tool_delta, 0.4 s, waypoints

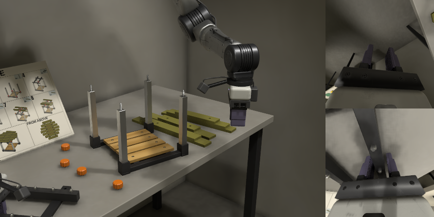R -413 558 749, 0 100 0, -14 0 -99, 33. L 204 388 964, 0 100 0, 11 0 99, 33. Base. Camera 1317, 0 35 94, 100 1 0

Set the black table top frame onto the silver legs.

R501500500500500500477 L500500500
